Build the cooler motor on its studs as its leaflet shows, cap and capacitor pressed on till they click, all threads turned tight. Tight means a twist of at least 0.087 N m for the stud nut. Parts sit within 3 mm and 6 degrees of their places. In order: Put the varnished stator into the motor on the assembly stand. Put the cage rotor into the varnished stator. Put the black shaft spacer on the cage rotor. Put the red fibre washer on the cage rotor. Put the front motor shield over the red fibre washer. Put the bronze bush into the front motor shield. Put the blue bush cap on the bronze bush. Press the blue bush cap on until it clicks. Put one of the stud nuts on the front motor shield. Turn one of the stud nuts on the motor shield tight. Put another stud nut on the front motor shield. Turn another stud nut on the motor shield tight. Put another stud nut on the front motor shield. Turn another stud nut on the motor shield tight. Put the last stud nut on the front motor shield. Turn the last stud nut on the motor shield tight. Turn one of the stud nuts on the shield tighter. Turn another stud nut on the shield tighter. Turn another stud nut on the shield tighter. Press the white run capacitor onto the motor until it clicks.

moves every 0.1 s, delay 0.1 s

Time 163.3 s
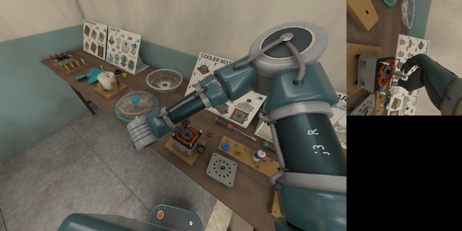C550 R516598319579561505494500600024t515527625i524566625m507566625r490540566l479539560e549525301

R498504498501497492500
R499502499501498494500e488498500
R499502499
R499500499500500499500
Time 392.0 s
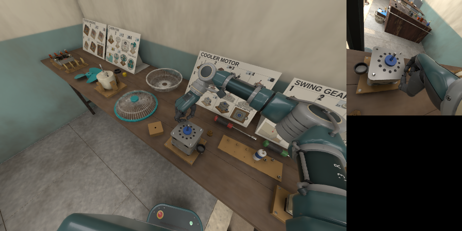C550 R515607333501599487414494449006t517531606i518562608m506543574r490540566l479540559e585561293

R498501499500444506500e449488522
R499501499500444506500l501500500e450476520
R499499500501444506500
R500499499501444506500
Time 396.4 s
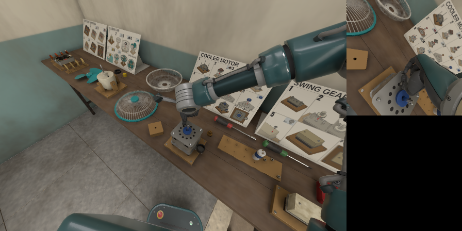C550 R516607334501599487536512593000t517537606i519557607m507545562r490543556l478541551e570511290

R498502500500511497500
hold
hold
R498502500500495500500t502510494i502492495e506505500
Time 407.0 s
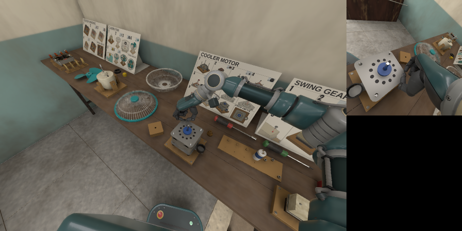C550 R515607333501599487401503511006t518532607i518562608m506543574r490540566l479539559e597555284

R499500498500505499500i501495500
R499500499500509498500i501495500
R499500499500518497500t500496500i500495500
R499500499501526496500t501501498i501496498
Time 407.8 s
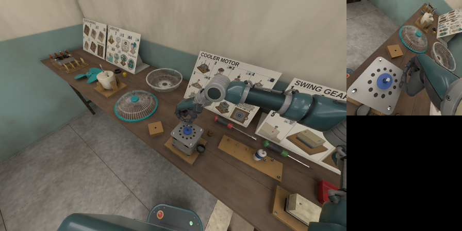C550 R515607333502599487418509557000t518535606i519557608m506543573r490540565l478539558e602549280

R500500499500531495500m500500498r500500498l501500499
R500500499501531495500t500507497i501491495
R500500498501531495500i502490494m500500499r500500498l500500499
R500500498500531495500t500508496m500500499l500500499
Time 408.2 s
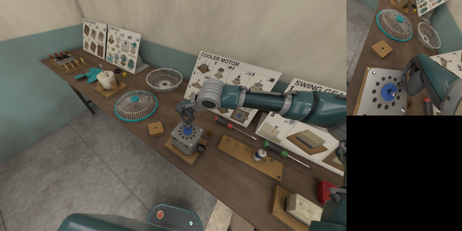C550 R516607333501599488457512589000t518536606i518557609m506543570r490541562l479540557e600544282

R500500498500531495500
R500500498500531495500t500509495i502488493m500500499e479494516
R500500498500531495500
R500500498500531495500
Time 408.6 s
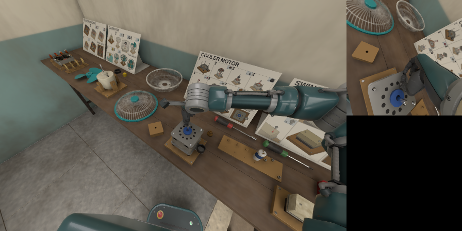C550 R516607333501599487501513599000t518536606i518557609m506543569r490541561l479540556e594542287

R499500498500531495500t500510494i503487491m500500499r499500499l500500499
R499500498500529495500e476498515
R499500498500518497500t500512494i503486491r500501499
hold
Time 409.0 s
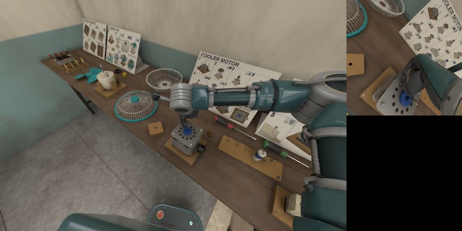C550 R516607333502599487543511590000t518536606i518557609m506543568r490541561l478540555e584541294

R499500498500501499500t500513493i503485490m500501499r500501499l501501499
hold
Rt500514492i503483489m500500499
Rt500511494i502487492
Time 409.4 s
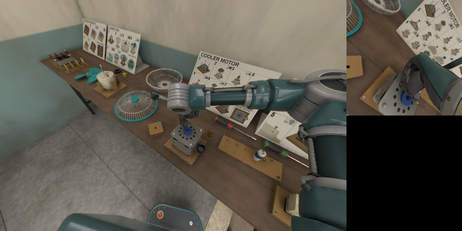C550 R516607333502599487546510588000t518536606i519557609m506544567r490542560l479541554e582540295

R499500499t500504498i500495497
R499498499t500499500i500501500m500500501
R499495498t500498500
R499491499t500497500i500502500
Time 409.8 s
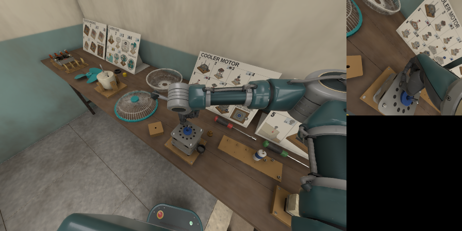C550 R516607333502599487546510588000t518536606i519557609m506544567r490542560l479541554e582540295

Rt500497500i500503500
Rt500495500i499506499m500500502r500500502l500499502
R499500499t499498500m500500504r500498503
Ri499503499m500500505r500499504
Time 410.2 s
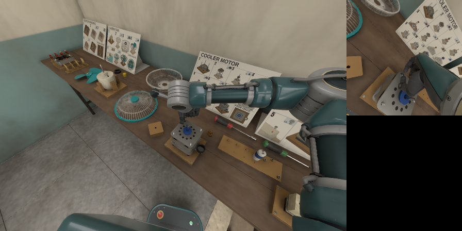C550 R516605333502599487545510589006t518531606i518562608m506544569r490542561l479540555e582539295

R499497499r500498503l500500502
R499483499r500500502
R499468499t500499500m500500501r500500502l500500502e501483496
R499466499i500499500m500500501e501480495
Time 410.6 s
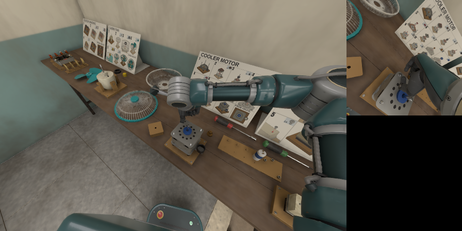C550 R516600333502599487545511589007t517531606i518564608m506544573r490540564l478540557e582538294

R498474500l500500501
R499484500r500500501l500500501
R499490500
hold
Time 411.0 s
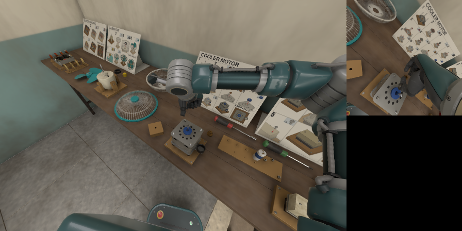C550 R516590333502599487545510589008t517531606i518563608m506544574r490540566l478540559e582531293

Rl501499501
hold
hold
B499497495
B496491483
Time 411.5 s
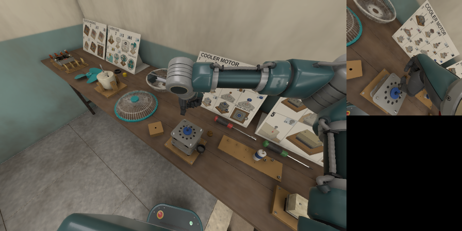C550 R516590333502599487545511589008t517531606i518563608m506544574r490540566l479539560e582531293

B493484469
B491481465
B494486476
hold
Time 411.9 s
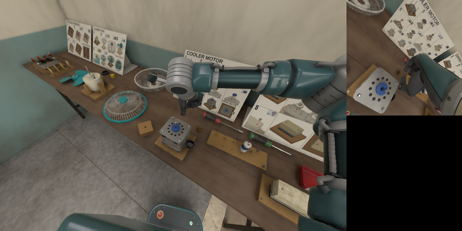C550 R516590333502599487545511589008t517531606i518563608m506544574r490540566l479539560e580531294

hold
hold
hold
hold
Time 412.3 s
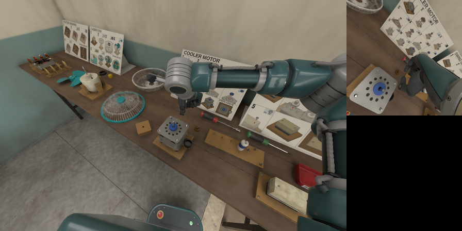C550 R516590333502599487545511589008t517531606i518563608m506544574r490540566l479539560e582531292

hold
hold
hold
hold
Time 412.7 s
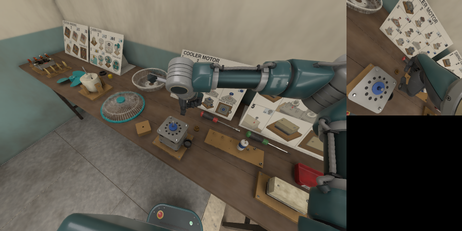C550 R516590333502599487545511589008t517531606i518563608m506544574r490540566l479539560e582531293

hold
R509493496t500498501i500502500
R521488492501499500500
R536491487503498501500t500498500
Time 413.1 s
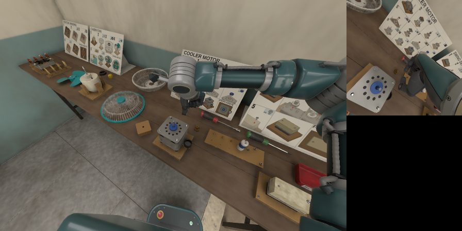C550 R519588332502599487545510589009t517530606i518564608m506544574r490540566l479539560e584530291

R546498484503498501500
R551503483503498500500e548507459
R551506483503499500500e544508455
R549509483503499500500e543513451
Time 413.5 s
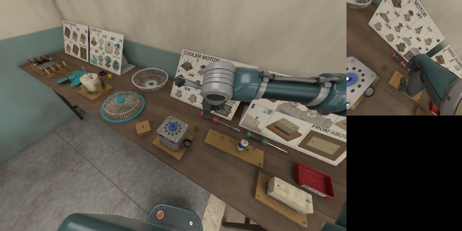C550 R538588326501600492542507590011t517529606i518565608m506544574r490540566l479539560e601532278

R549511483503498500500e539517447
R549515483502498500500e536520443
R548518483503498501500e529520440
R546521484
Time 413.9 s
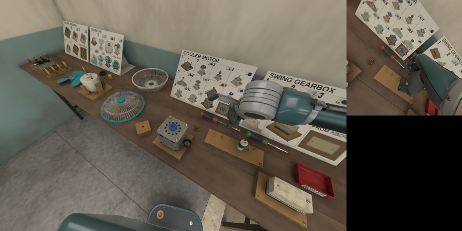C550 R560593319501600496540504592011t517529606i518565608m506544574r490540566l479539560e617538256

R544524485503499500500
R541530486503499500500
R538534487502499500500
R535538488501499500500
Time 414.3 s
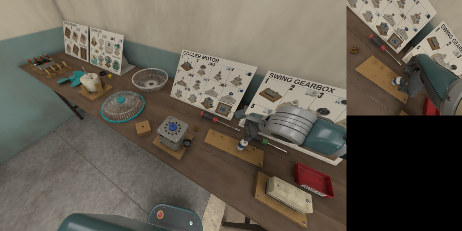C550 R578605313500600499538501592011t517529606i518565608m506544574r490540566l479539560e625547232

R531540490
R524535492
R517527494501499500500
R511517495
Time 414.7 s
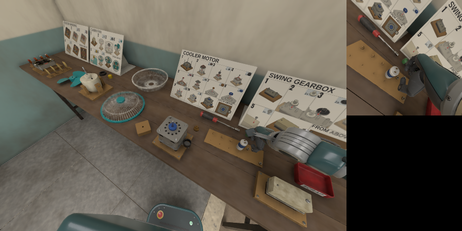C550 R591621309500600500537500593011t517529606i518565608m506544574r490540566l479539560e626552219

R506510497
R502504498
hold
hold
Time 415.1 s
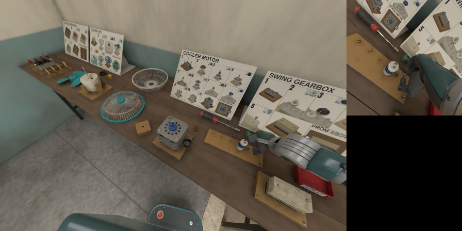C550 R594625308500600500536500593011t517529606i518565608m506544574r490540566l479539560e626553216

hold
hold
hold
R498499500
hold
R499499500
R499499500
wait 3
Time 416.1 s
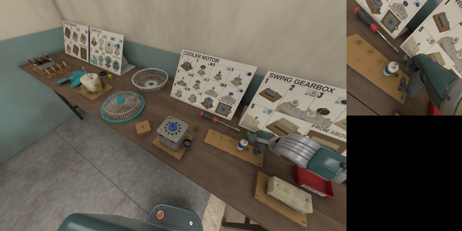C550 R593625308500600500536500593011t517529606i518565608m506544574r490540566l479539560e626553217

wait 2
R496512502498490493500
R494524505497481487500
R494526504497484490500
R497519501499492495500
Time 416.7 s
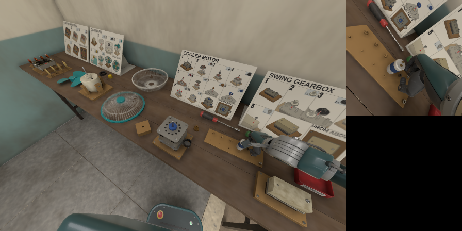C550 R593631310511599498520500598011t517529606i518565608m506544574r490540566l479539560e626554221

R499512499e501498505
R499506498e500497503
Re499500501
R498501499
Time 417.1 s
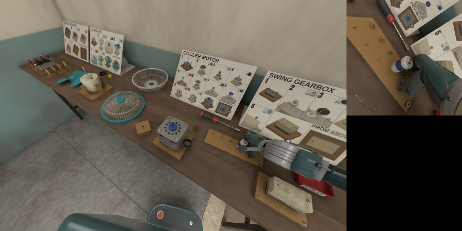C550 R593635310514599498516499599011t517529606i518565607m506544574r490540566l479539560e626554224

Ri499501500
hold
Ri499501501
hold
hold
Ri499502501
hold
Ri499502502
hold
hold
R499500499
R500500499
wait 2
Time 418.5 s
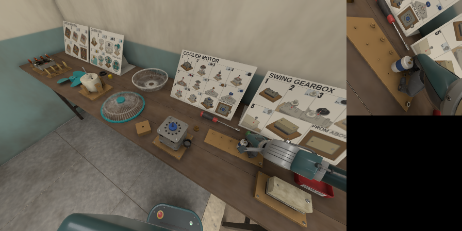C550 R593636310514599498516499599011t517529606i517565608m506544574r490540566l479539560e626554224

Rt500505500i500496500
Ri500495500
hold
Ri500495500
Rt500501500i500496500
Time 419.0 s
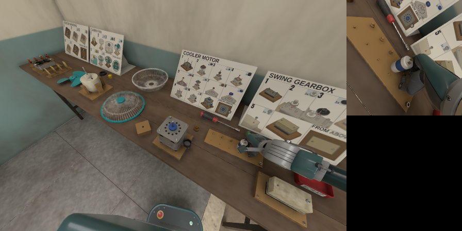C550 R593636310514599498516499599005t517533606i518562607m506544574r490540566l479539560e626554224

Rt500501500i500496500
Rt500502500i500496500
Rt500503500i500496500
Rt500500499i500499500
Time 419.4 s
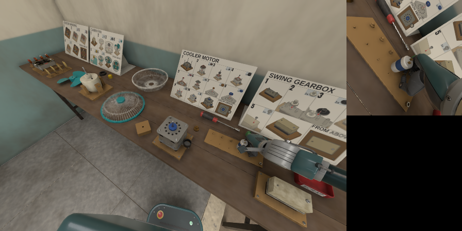C550 R593636310514599498517500599001t517534606i518558608m506544574r490540566l479539560e626554224

Rt501502498i501498498m500500499r500500498l500500498
Rt501503498i501496498m500500497r500500497l501500497
hold
Rt500504499m500500497r500500497l501501497
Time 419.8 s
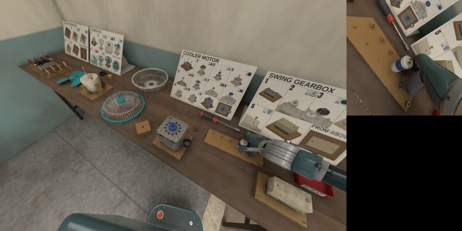C550 R593636310514599498517500599001t518535605i519557607m506544573r490540565l479539558e626554224

Rm500500497r500500497
Rm500500497r500500497l500500498
Ri501496498m500500497r500500497l500500498
Rm500500497l500500498
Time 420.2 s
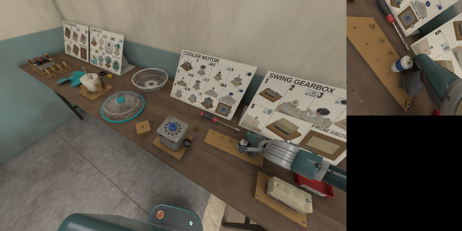C550 R593636310514599498517500599000t518536606i519557607m506544569r490540561l479540555e626554224

R499499499m500500497r500501497l500501498
R498498499
R498496499i500495498m500500497l500501498
R499492500m500501498r499501498
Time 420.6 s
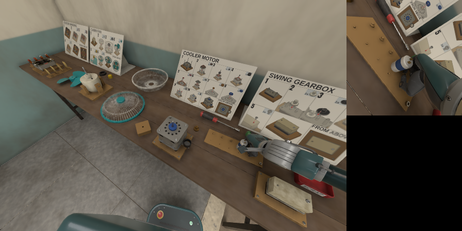C550 R593636310514599498517500599000t518536606i519557607m506544565r490541558l479540553e626554224

R499485500500497500500
R499477499499493500500
R497468499497485500500r500502499l500501500
R493460499496475501500
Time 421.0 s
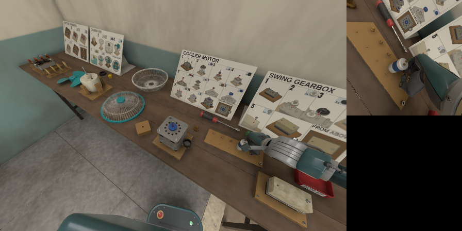C550 R593630310514599498512500599000t518535606i519557608m506545563r490541556l478541551e626553221

R485461499496467502500
R478467499496465503500
R473474500496465503500
R470479500495464504500
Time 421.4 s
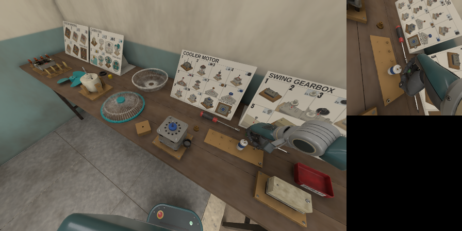C550 R587614310512599498470506595000t518535606i519556608m506545563r490543556l478542551e625551216

R468481499496464504500
R467483499496465504500
R467485498496465504500e498491530
R468486499496465504500e497490533
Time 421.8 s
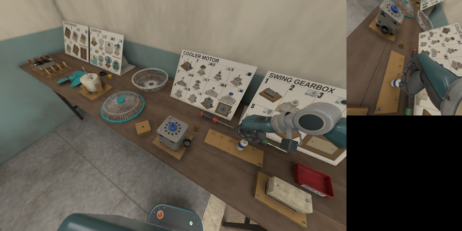C550 R574606309509600497426508567000t518535606i519556608m506545563r490543556l478542551e626549225

R468487499497465504500e494491537
R468489499498464505500
R468490498498464505500
R468492498498465504500
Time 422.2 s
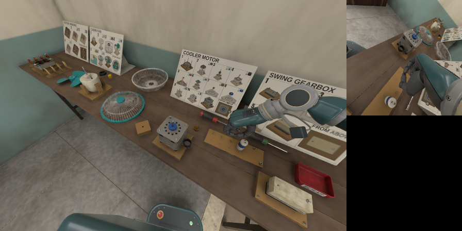C550 R561600309505600496402505521000t518535606i519556608m506545563r490543556l478542551e623545240

R467493499498465504500
R467493499498465504500e481498544
R468493499499465505500e477497544
R468493498500465505500e476497540
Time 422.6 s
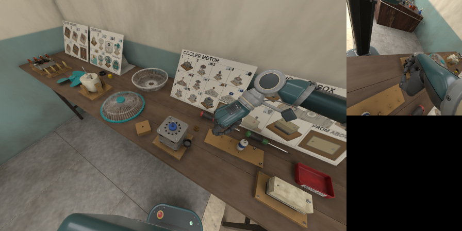C550 R547597309501600495405499469000t518535606i519556608m506545563r490543556l478542551e617544259

R468494498500465505500
R468495499500466504500
R468496499501466504500
R468496498501465505500e465500535
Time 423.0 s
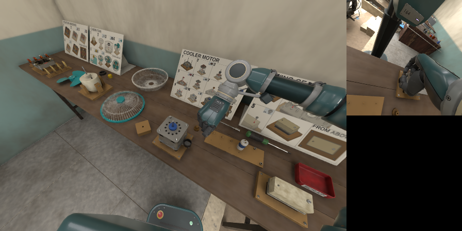C550 R534594309497600494433493426000t518535606i519556608m506545563r490543556l478542551e605544276

R468496498501465505500e462498533
R468497498502465505500e461499530
R468499499502466505500
R469499499502466505500
